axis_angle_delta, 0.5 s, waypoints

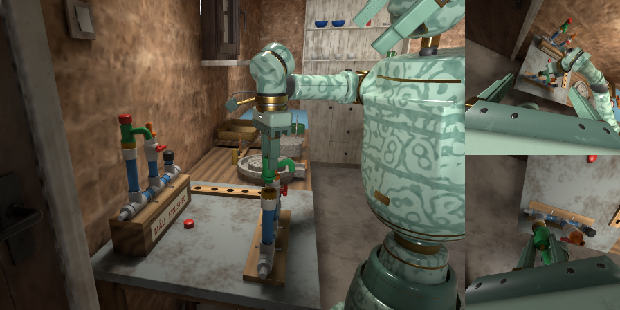R 513 44 1024, -1 -1 -100, 5 -100 1, 27. L 436 238 1285, 48 -48 -73, -32 -87 36, 110. Base. Camera 728 627 1242, -21 -93 -31, -98 22 -1

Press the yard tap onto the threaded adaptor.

right position: 0.2 0.7 -0.9; rotation: 0.54 -0.38 0.75 1.3; gripper: 0.0
left position: 0.0 -0.1 0.0
base: 0.0 0.0 0.0
